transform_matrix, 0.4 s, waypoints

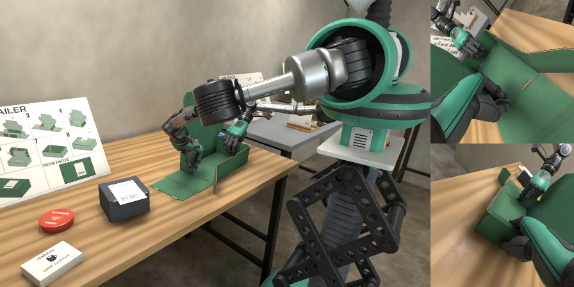R 473 -115 811, 1 7 -100, -2 100 7, 9, tips 17 55 121, 21 78 125, 4 79 125, -12 79 122, -27 79 109. L 500 161 815, 16 -1 -99, 15 99 2, 0, tips 15 -39 124, 24 -51 126, 5 -51 123, -10 -44 56, -22 -42 51. Base. Camera -142 920 1308, 54 -76 -36, -80 -60 6
right matrix: -1.000 -0.021 0.015 0.473 -0.020 0.998 0.066 -0.115 -0.016 0.066 -0.998 0.811; gripper: 0.009; thumb: 0.017 0.055 0.121; index: 0.021 0.078 0.125; middle: 0.004 0.079 0.125; ring: -0.012 0.079 0.122; little: -0.027 0.079 0.109
left matrix: -0.975 0.149 0.164 0.500 0.150 0.989 -0.010 0.161 -0.164 0.015 -0.986 0.815; gripper: 0.000; thumb: 0.015 -0.039 0.124; index: 0.024 -0.051 0.126; middle: 0.005 -0.051 0.123; ring: -0.010 -0.044 0.056; little: -0.022 -0.042 0.051
base: 0.000 0.000 0.000

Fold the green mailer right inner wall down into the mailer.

right matrix: -1.000 -0.012 0.004 0.475 -0.011 0.998 0.061 -0.116 -0.005 0.061 -0.998 0.806; gripper: 0.000; thumb: 0.016 0.063 0.119; index: 0.021 0.072 0.125; middle: 0.004 0.075 0.125; ring: -0.012 0.076 0.121; little: -0.028 0.079 0.109
left matrix: -0.979 0.149 0.142 0.498 0.149 0.989 -0.008 0.163 -0.142 0.013 -0.990 0.807; thumb: 0.015 -0.036 0.123; index: 0.024 -0.054 0.126; middle: 0.005 -0.053 0.123; ring: -0.010 -0.043 0.056; little: -0.021 -0.041 0.052
